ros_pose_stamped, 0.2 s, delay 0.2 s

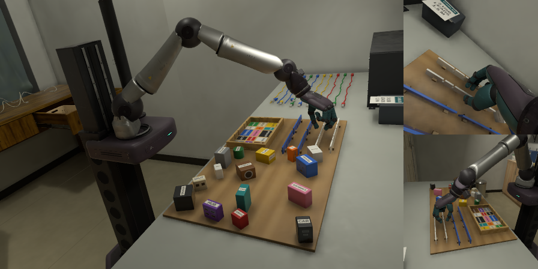R 699 258 833, 0 0 -100, 100 0 0, 17, tips 15 31 124, 24 62 126, 7 63 125, -10 40 67, -21 39 59. Base. Camera 861 -785 1300, -49 77 -40, 87 47 -17
pose: {position: {x: 0.6989, y: 0.2581, z: 0.8334}, orientation: {x: 0.707, y: 0.707, z: -0.001, w: 0.002}}
gripper: {position: 0.0172}
thumb: {thumb_x: 0.0150, thumb_y: 0.0305, thumb_z: 0.1244}
index: {index_x: 0.0237, index_y: 0.0624, index_z: 0.1258}
middle: {middle_x: 0.0068, middle_y: 0.0631, middle_z: 0.1252}
ring: {ring_x: -0.0099, ring_y: 0.0399, ring_z: 0.0665}
little: {little_x: -0.0210, little_y: 0.0391, little_z: 0.0595}
base: {forward: 0.0000, left: 0.0000, turn_left: 0.000}

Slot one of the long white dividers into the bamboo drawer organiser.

pose: {position: {x: 0.6988, y: 0.2577, z: 0.8115}, orientation: {x: 0.707, y: 0.707, z: -0.001, w: 0.002}}
gripper: {position: 0.0168}
thumb: {thumb_x: 0.0152, thumb_y: 0.0306, thumb_z: 0.1244}
index: {index_x: 0.0237, index_y: 0.0629, index_z: 0.1256}
middle: {middle_x: 0.0070, middle_y: 0.0628, middle_z: 0.1253}
ring: {ring_x: -0.0098, ring_y: 0.0401, ring_z: 0.0660}
little: {little_x: -0.0215, little_y: 0.0391, little_z: 0.0594}
